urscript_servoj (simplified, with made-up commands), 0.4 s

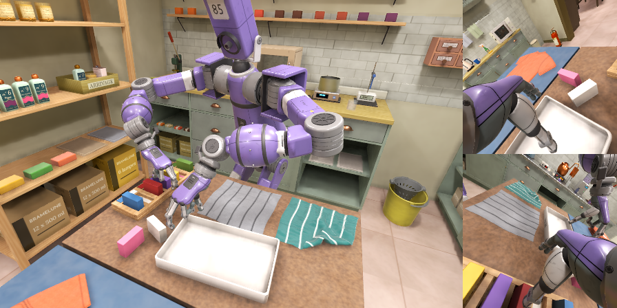R joints 99 38 -95 98 107 -52 -52, 431 -29 902, -1 0 -100, -19 98 0, 96, tips 15 -8 124, 24 102 125, 7 102 125, -10 40 66. L joints 107 62 -102 119 43 -61 72, 502 219 936, 0 0 -100, -100 0 0, 92, tips 15 7 125, 24 -101 125, 7 -100 125, -10 -40 66. Torso joints 460. Base. Camera 818 714 1449, -63 -63 -46, -72 69 4
right: servoj([1.7268, 0.6682, -1.6636, 1.7172, 1.8601, -0.9051, -0.9027])
right: rq_move(1)
right: set_thumb([0.015, -0.008, 0.124])
right: set_index([0.024, 0.102, 0.125])
right: set_middle([0.007, 0.102, 0.125])
right: set_ring([-0.010, 0.040, 0.066])
left: servoj([1.8602, 1.0829, -1.7742, 2.0685, 0.7529, -1.0566, 1.2541])
left: rq_move(11)
left: set_thumb([0.015, 0.007, 0.125])
left: set_index([0.024, -0.101, 0.125])
left: set_middle([0.007, -0.100, 0.125])
left: set_ring([-0.010, -0.040, 0.066])
set_torso([0.460])
set_base([0.000, 0.000, 0.0000])

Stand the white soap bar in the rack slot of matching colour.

right: servoj([1.7318, 0.3451, -1.6377, 1.3266, 1.8788, -0.9014, -0.8633])
right: set_thumb([0.015, -0.008, 0.125])
left: servoj([1.8578, 1.0826, -1.7753, 2.0669, 0.7517, -1.0538, 1.2547])
left: rq_move(10)
left: set_index([0.024, -0.101, 0.126])
